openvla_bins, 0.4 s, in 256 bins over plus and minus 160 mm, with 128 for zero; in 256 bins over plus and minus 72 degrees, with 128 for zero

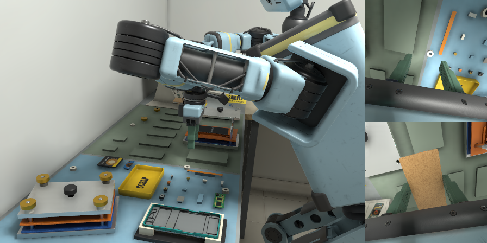R 43 -94 1286, -4 94 35, -21 33 -92, 63. L 31 57 914, -3 94 34, -21 33 -92, 55. Base. Camera 1221, 3 -94 -35

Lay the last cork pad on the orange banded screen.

161 141 62 128 128 128 132 128 128 128 128 128 128 128 128 128 128
